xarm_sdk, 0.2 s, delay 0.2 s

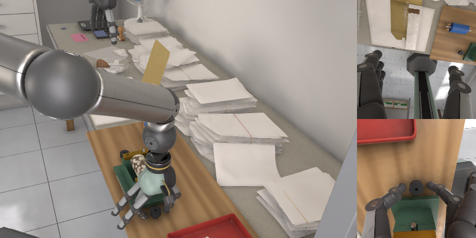R 475 -419 35, -1 0 -100, -100 6 1, 40, tips 0 -30 145, 23 99 132, 0 28 146, -23 100 131. L 544 133 320, 0 0 -100, 0 -100 0, 126, tips 0 76 145, 23 -74 147, 0 -74 147, -23 -74 147. Base. Camera 174 -1005 726, 43 73 -53, 88 -48 6
right.set_servo_cartesian([475.1, -419.2, 35.4, 179.5, -0.2, -93.5])
right.set_gripper_position(272)
right.move_thumb(0.0, -30.0, 144.6)
right.move_index(23.0, 99.2, 131.9)
right.move_middle(0.0, 28.0, 146.4)
right.move_ring(-23.0, 100.0, 131.2)
left.set_servo_cartesian([543.7, 132.8, 320.5, -179.9, 0.1, 0.0])
left.set_gripper_position(850)
left.move_thumb(0.0, 75.7, 144.9)
left.move_index(23.0, -74.0, 146.6)
left.move_middle(0.0, -74.0, 146.6)
left.move_ring(-23.0, -74.0, 146.6)
base.move(0.0, 0.0, 0.0)

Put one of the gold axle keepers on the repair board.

right.set_servo_cartesian([474.9, -418.9, 63.4, 179.5, -0.2, -93.4])
right.set_gripper_position(358)
right.move_thumb(0.0, -37.0, 144.6)
right.move_index(23.0, 101.9, 129.4)
right.move_middle(0.0, 36.0, 146.4)
right.move_ring(-23.0, 102.6, 129.0)
left.set_servo_cartesian([543.6, 132.8, 320.4, -179.9, 0.1, 0.0])
base.move(-0.1, 0.1, 0.0)
